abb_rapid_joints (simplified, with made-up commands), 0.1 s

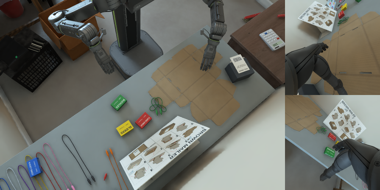R joints -56 65 82 132 84 -81 18, 339 -428 976, 0 0 -100, 100 0 0, 81, tips 13 -10 103, 18 89 104, 3 90 105, -11 90 102, -24 88 86. L joints 67 32 -63 83 75 -61 -12, 609 73 865, 7 -3 -100, -56 82 -6, 81, tips 13 31 89, 18 -110 90, 3 -111 91, -11 -111 88, -26 -105 69. Torso joints 623. Base. Camera 859 -600 1939, -26 21 -94, 60 80 1
T_ROB_R: MoveAbsJ [-56.5,65.0,82.3,132.4,83.8,-81.0,17.8], v10, fine, tool0;
T_ROB_R: g_MoveTo 80.6;
T_ROB_R: Set_thumb [12.5,-10.3,103.3];
T_ROB_R: Set_index [17.8,89.0,104.3];
T_ROB_R: Set_middle [3.3,89.6,105.3];
T_ROB_R: Set_ring [-10.5,89.9,102.2];
T_ROB_R: Set_little [-23.7,87.8,85.8];
T_ROB_L: MoveAbsJ [67.2,31.8,-62.9,83.4,74.7,-61.1,-12.4], v10, fine, tool0;
T_ROB_L: g_MoveTo 80.6;
T_ROB_L: Set_thumb [12.8,31.4,89.0];
T_ROB_L: Set_index [17.6,-109.9,89.8];
T_ROB_L: Set_middle [3.2,-110.7,91.0];
T_ROB_L: Set_ring [-10.7,-111.0,88.1];
T_ROB_L: Set_little [-26.1,-105.4,69.4];
Set_torso [623.0];
Set_base [0.0,0.0,0.0];

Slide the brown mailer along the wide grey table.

T_ROB_R: MoveAbsJ [-56.5,65.0,82.2,132.5,83.7,-80.9,17.8], v10, fine, tool0;
T_ROB_L: MoveAbsJ [67.1,32.3,-63.1,83.1,75.4,-63.8,-10.9], v150, fine, tool0;
T_ROB_L: Set_thumb [12.4,30.8,89.7];
T_ROB_L: Set_index [17.6,-110.5,89.7];
T_ROB_L: Set_middle [3.2,-111.1,90.7];
T_ROB_L: Set_ring [-10.6,-111.1,88.1];
T_ROB_L: Set_little [-26.1,-105.9,69.8];
Set_base [0.1,0.3,0.0];
